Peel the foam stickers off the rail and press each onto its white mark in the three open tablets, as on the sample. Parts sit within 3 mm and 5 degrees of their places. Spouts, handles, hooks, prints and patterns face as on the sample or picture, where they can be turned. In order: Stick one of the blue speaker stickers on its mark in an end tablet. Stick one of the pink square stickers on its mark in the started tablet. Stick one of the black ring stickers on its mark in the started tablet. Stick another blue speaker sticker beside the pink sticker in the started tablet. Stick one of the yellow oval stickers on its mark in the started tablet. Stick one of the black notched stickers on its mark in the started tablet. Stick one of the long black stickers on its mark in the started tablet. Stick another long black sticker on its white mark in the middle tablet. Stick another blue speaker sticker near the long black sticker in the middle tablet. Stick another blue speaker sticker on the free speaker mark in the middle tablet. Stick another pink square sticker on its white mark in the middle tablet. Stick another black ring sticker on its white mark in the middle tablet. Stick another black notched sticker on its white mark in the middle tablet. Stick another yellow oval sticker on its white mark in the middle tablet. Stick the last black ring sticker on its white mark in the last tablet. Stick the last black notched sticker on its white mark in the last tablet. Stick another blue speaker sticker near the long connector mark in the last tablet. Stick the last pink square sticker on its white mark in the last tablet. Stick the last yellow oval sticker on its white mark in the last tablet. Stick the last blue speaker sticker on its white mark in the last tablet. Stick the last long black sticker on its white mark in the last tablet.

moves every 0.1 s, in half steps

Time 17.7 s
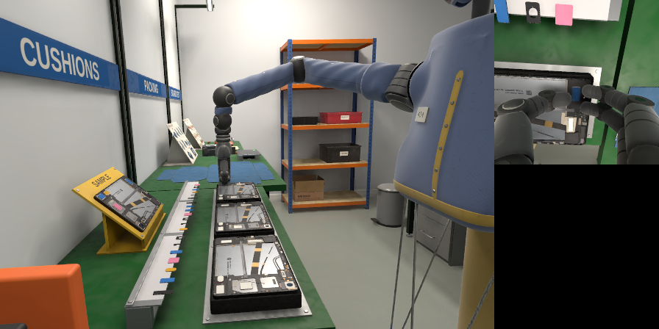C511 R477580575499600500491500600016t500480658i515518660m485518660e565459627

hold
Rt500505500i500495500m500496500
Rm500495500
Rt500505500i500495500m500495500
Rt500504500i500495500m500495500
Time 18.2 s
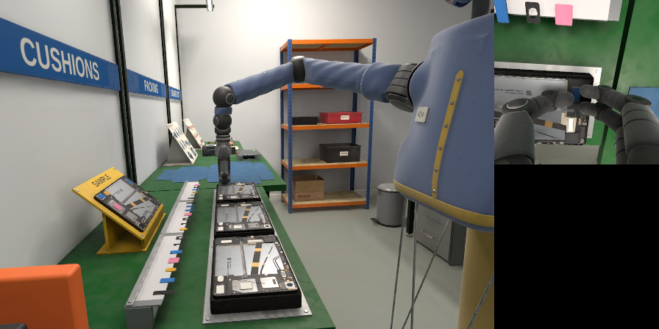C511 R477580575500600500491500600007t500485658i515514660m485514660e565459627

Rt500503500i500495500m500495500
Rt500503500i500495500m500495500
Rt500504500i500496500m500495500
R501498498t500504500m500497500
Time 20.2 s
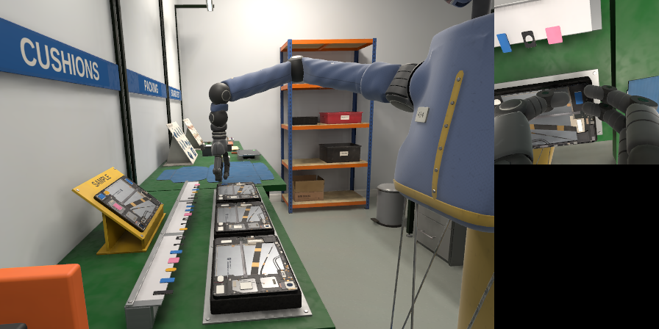C511 R472576574500600500519500598022t500477658i515522660m485521660e563459626

R449484482499584502500
R443490482499592502500e456506470
R443492482499594502500e455504467
R443490480499596502500e455510467
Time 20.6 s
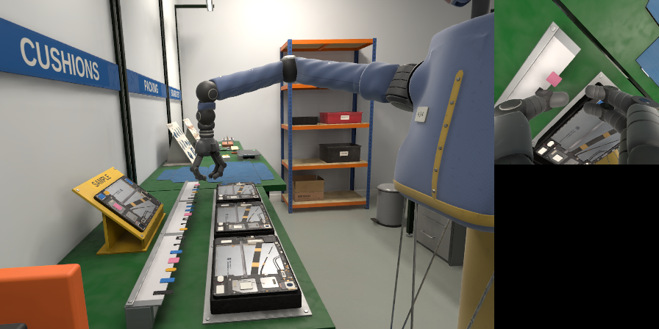C511 R459574570499600500578501562024t500476658i515523660m485522660e554459619

R447494481499590502500e459514469
R453498483499578502500e462512470
R468498487501558503500
R480498490501536503500
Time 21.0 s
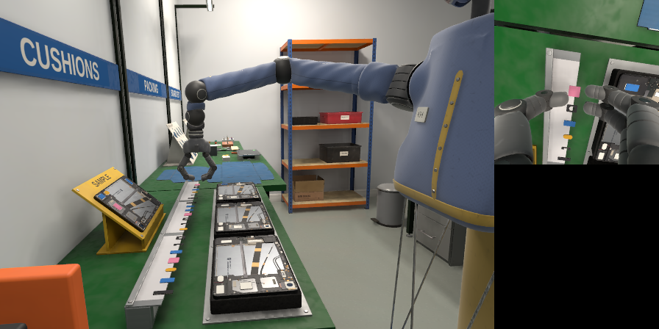C511 R449574567499600500599501514024t500476658i515523660m485522660e546461613

R493498495499518502500
hold
hold
hold
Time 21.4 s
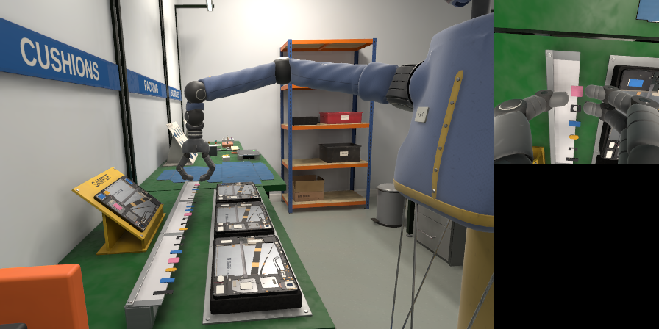C511 R448574567498600500600502509024t500476658i515523660m485522660e545462612

R501508498
R501518498502500501500
R501518498
R501514498
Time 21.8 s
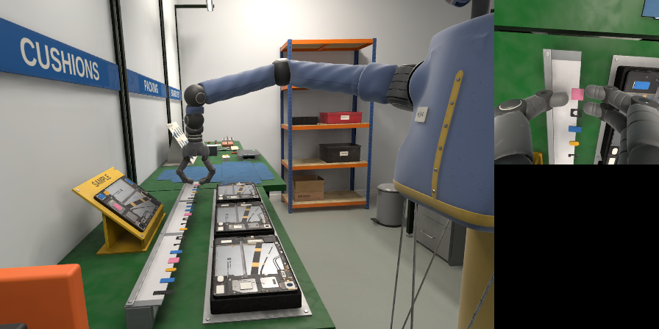C511 R448578567498600501600502509024t500476658i515523660m485522660e544463612

R503510499
R503506499
hold
hold
Rt500504501i500496500m500496500
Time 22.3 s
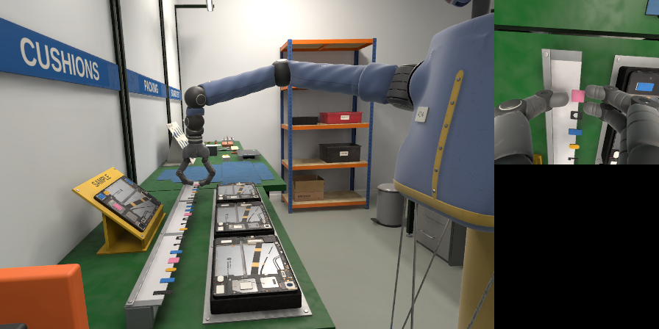C511 R448580567497600500600502509024t500476658i515522660m485522660e544464612

Rt500505501i500495500m500495500
Ri500495500m500495500
Rt500499501i500499500m500499500
Rt500499500i500499499m500499499
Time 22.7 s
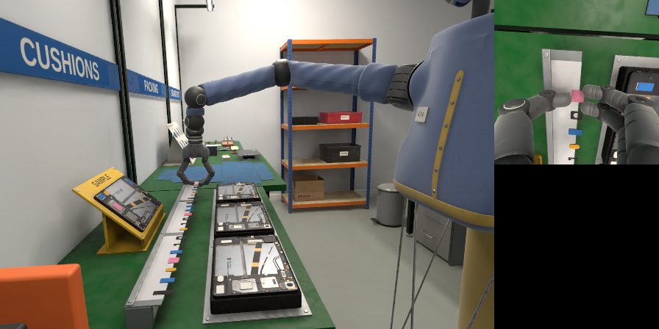C511 R448580567497600500600503509015t500480658i515518660m485518660e544464612

R503500497t500500499i500499499
R503500497t500502500i500498499m500498499
hold
hold
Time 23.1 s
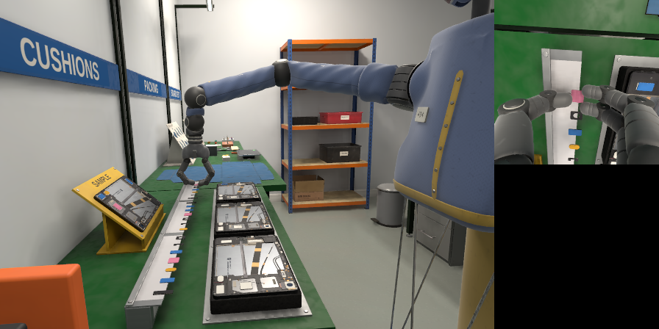C511 R448580566498600500600502509012t500482657i515517659m485516659e544464612

Ri500498500m500499500
Rm500499500
Rt500501500
Ri500498499m500499500
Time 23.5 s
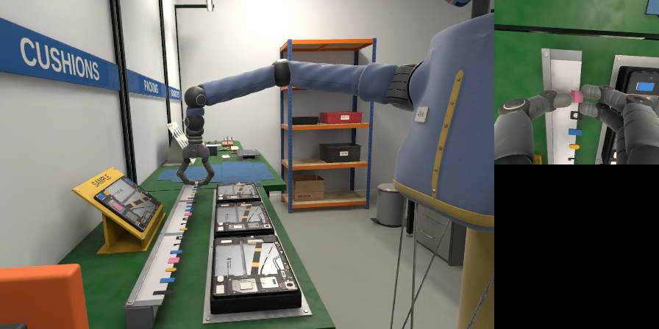C511 R448580566498600500600502509011t500482657i515516660m485515659e544464612

Rt500502500m500499500
hold
Ri500499500m500499500
Rt500500501
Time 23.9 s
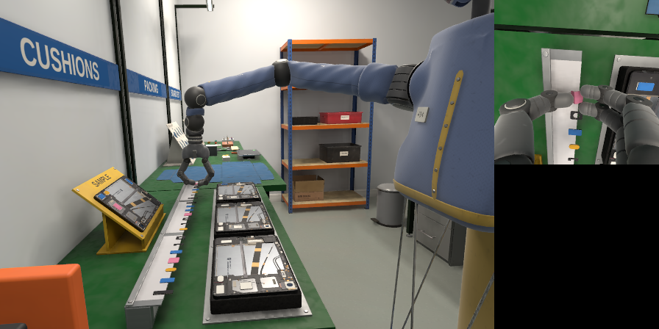C511 R448580566498600500600502509008t500484657i515515659m485514659e544464612

hold
Rm500500501
Ri500500501
R503496499t500499502
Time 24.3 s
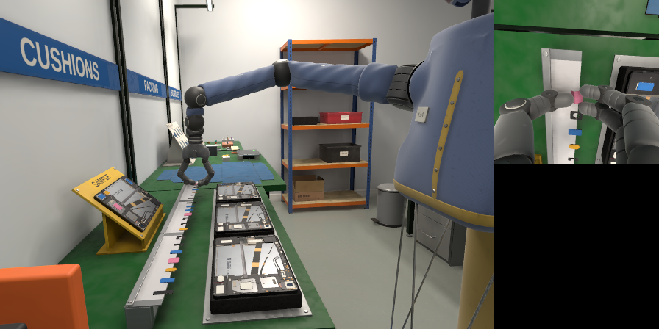C511 R448580566498600500600502509009t500484657i515515660m485514660e544464612

R503490499m500501500
R503486499t500499501
R504484495500502500500
R511480487500510500500
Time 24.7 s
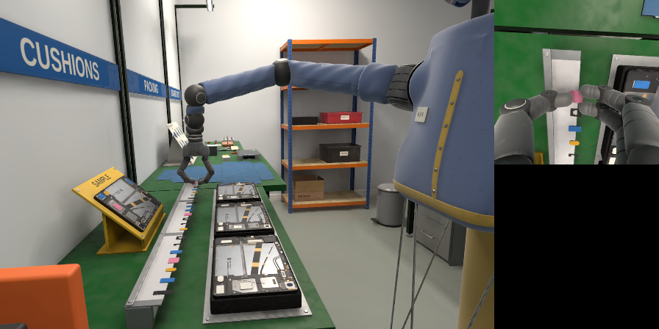C511 R448577566498600500600502507010t500483658i515515660m485515660e544463612

R525476475500524500500
R543478457500546500500i500501500
R558484441498564499500e508502507
R563488434499570497500
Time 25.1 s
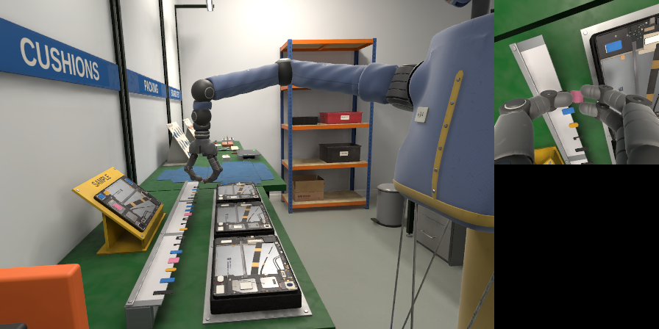C511 R458574556498600501595502469010t500482658i515515660m485515660e547463614

R565490433499570497500
R563492433499570497500
R562494436499570497500e496506499
R564494435498568499500e498504499
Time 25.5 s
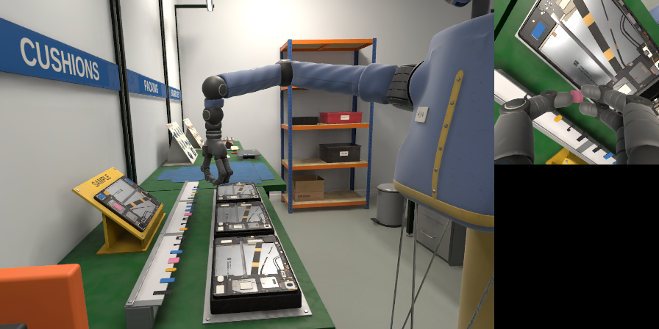C511 R472573542499600502565502424011t500482658i515516660m485515660e547464615

R564494435498568499500e496508499
R562496436498568499500e492500493
R559498437496566499500e493478486
R548498450496552499500e495468485
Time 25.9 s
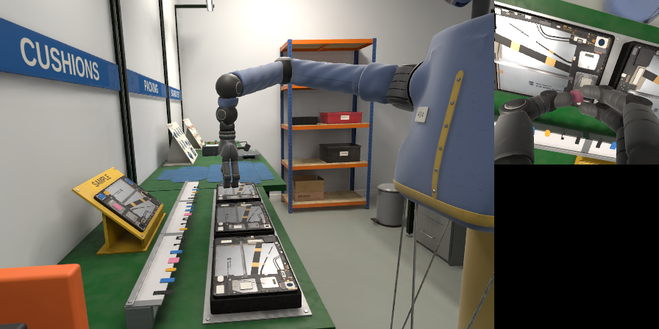C511 R485573529499600501521501402011t500483658i515516660m485515660e546461613

R532496468499534497500e493470484
R517496483499518497500e497484492
Re502496501
hold
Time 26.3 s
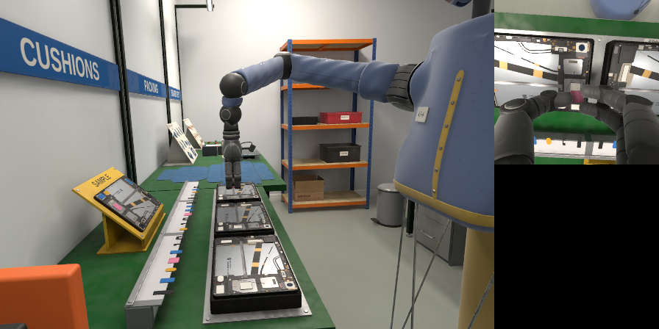C511 R488572526500600501509501400011t500483658i515516660m485515660e545456611

hold
hold
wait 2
R501496496
hold
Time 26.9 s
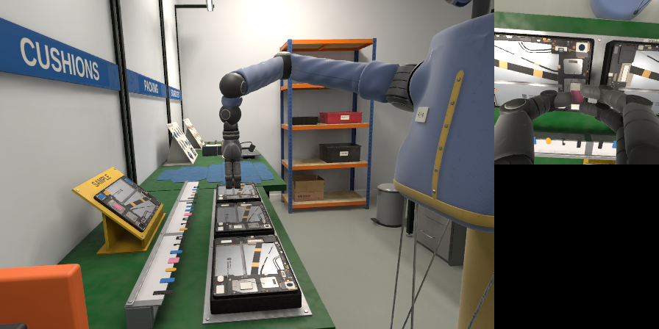C511 R488572526500600500509500400011t500483658i515516660m485515660e545456611

hold
R502506501500502500500
R503514503
R503522503500502500500
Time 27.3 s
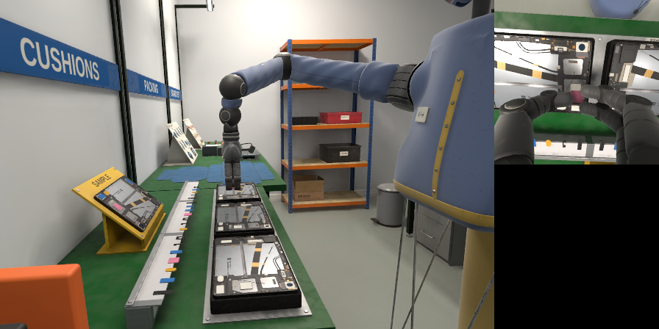C511 R488574526500600500508500400011t500483658i515516660m485515660e545457611

R503524503
R502522501499502502500
R503516499
R503510499
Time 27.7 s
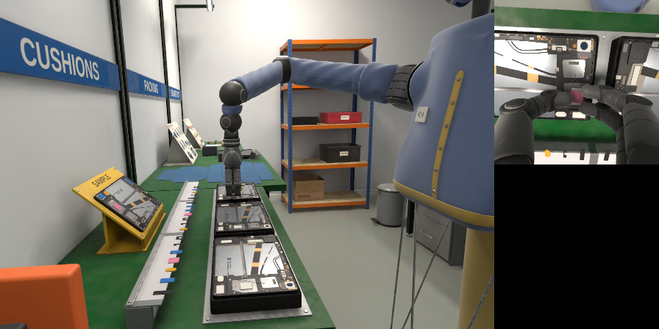C511 R488580527500600500507500400011t500483658i515516660m485515660e545461612

R503504499
R503500499
hold
hold
hold
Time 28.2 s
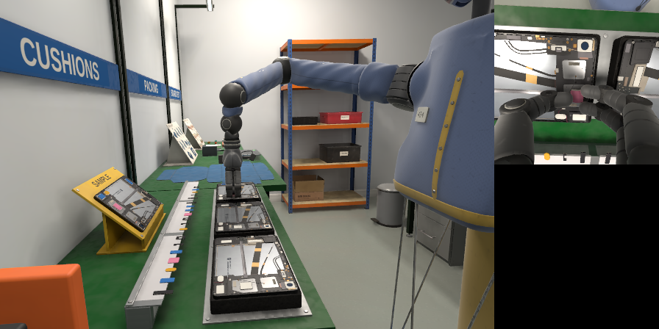C511 R488581527499600500507500400011t500482658i515516660m485515660e545461612

Rt500499500
Ri500501500m500501500
Ri500502500m500502500
hold
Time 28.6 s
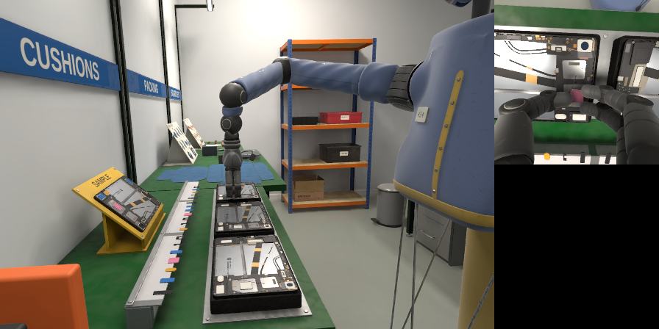C511 R488581527499600500507500400013t500482658i515517660m485516660e545461612

hold
hold
hold
R501498498501510498500
R503500499501518498500
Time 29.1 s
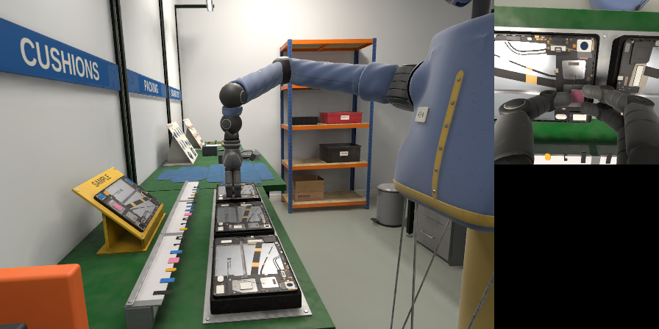C511 R488581527500600500504500400013t500482658i515518660m485517660e545461612

R503502499502512501500
R501502498
R501500498
R503500499
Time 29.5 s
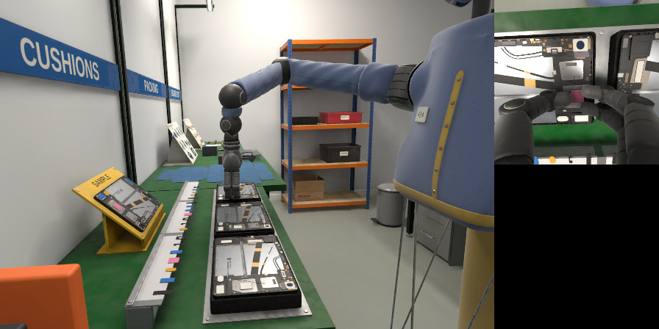C511 R488581527500600501499501400013t500482658i515517660m485517660e544462612

hold
hold
Rt500497501i500503501m500503501
Ri500504501m500504501
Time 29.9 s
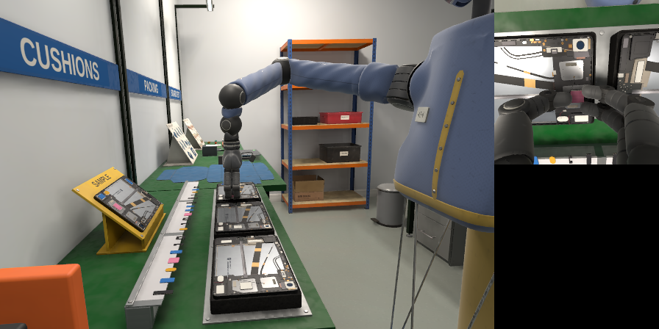C511 R488581527500600501499501400015t500481658i515518660m485518660e544462612

hold
Rt500498501i500504501m500503501
Rt500498500
Rm500502501
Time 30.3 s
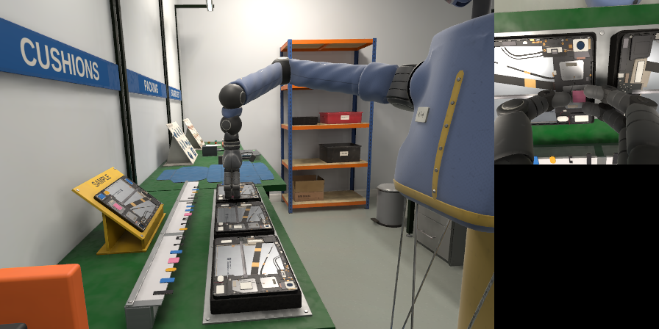C511 R488581527500600501499501400019t500479658i515520660m485520660e544462612

Rt500498500
Rt500499500
Rt500501500i500501501
R501498496
R501496496e500496500
R503492499
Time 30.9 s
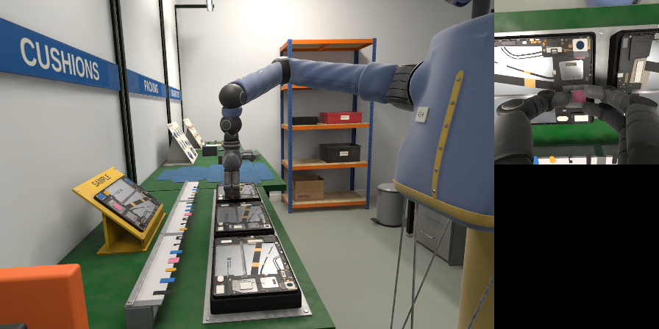C511 R488581527500600501499501400020t500479658i515521660m485521660e544461612

R502492501i500500501
R503494503i500499500m500499500
hold
Ri500499499
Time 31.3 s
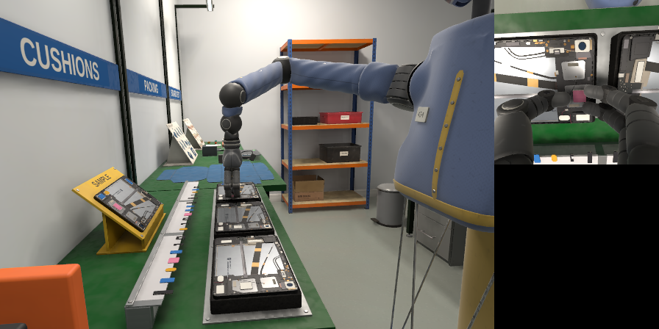C511 R488580527500600501499501400019t500479658i515520661m485520661e545461612

Ri500499499
hold
Ri500499500
R502496501t500495500i500504500m500504499
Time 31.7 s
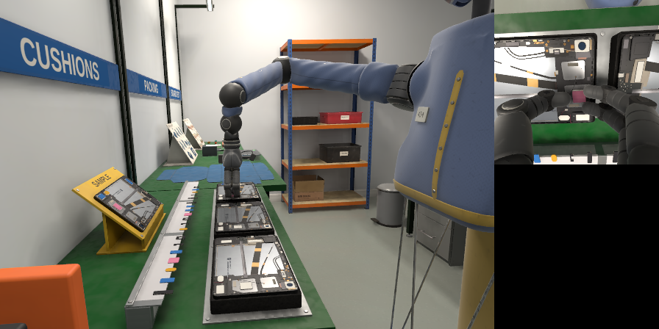C511 R488580527500600501499501400019t500479658i515520660m485520660e545461612

R500496504i500505500
R502496505m500504500
R503496503
hold
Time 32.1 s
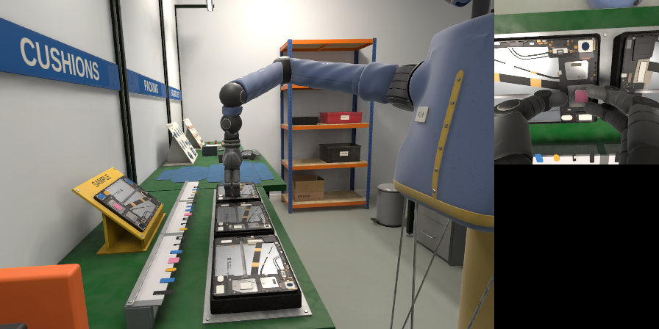C511 R488580529500600501499501400028t500474658i515524660m485524660e546461613

hold
R501494503t500499500i500501500m500501500
R502490505t500495500i500504500m500505500
R503490503i500505500
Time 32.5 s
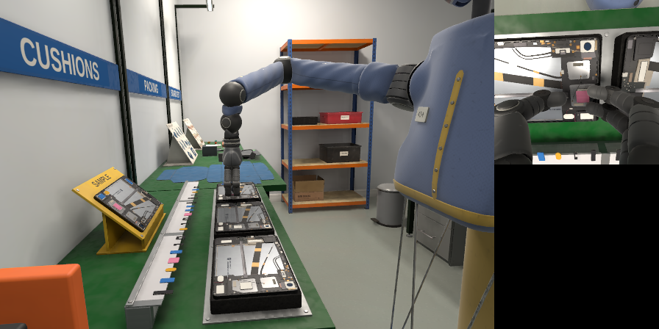C511 R488579530500600501499501400033t500471658i515527660m485527660e546461613

Rm500503500
R501498498
hold
hold
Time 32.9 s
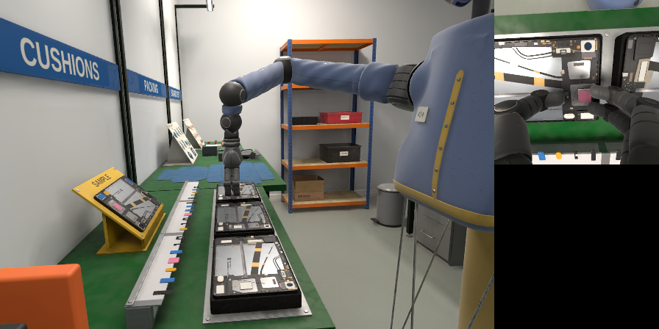C511 R488579530500600501499501400037t500469658i515530660m485529660e546461613

Ri500499500
R502496501t500495500i500504500m500505500
R502496505
R502496505
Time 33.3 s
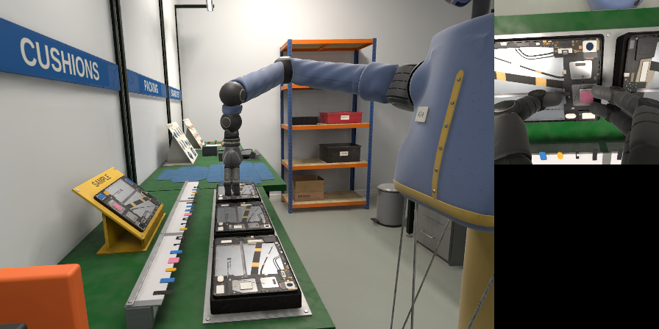C511 R488579531500600501499501400045t500465658i515533660m485533660e547461614

R503498503
hold
hold
hold
hold
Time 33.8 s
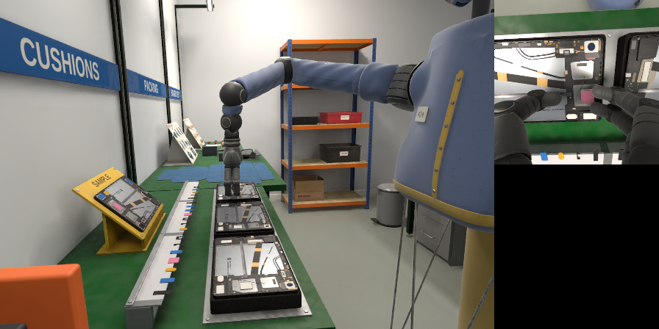C511 R488579531500600501499501400047t500465658i515533660m485534660e547461614

R503496499498502499500
R503498499
R503500499
R501502496
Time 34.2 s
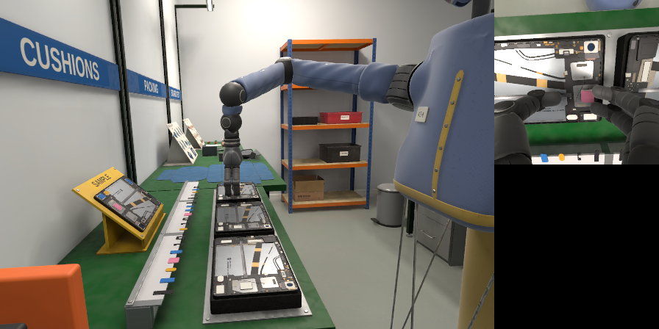C511 R489580531500600500498500400047t500465658i515533660m485534660e548462615

R501504496
R503504499
R503502499
R503502499
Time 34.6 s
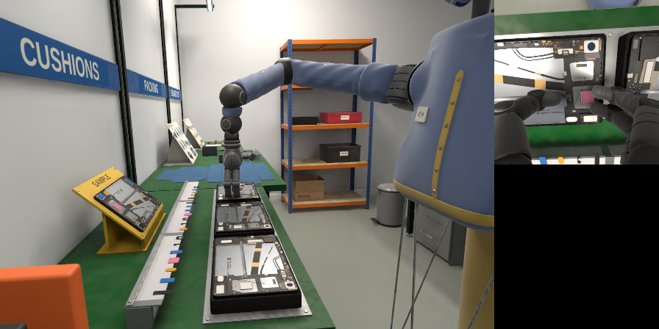C511 R489581531500600500498500400047t500465658i515533660m485534660e547462615

hold
hold
hold
R501498496
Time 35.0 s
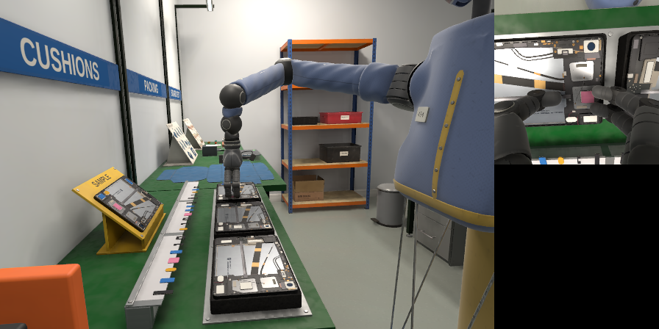C511 R489581531500600500498500400046t500465658i515533660m485534660e547463615

R501498492i500501500
R502498490
R502496490
R502494490
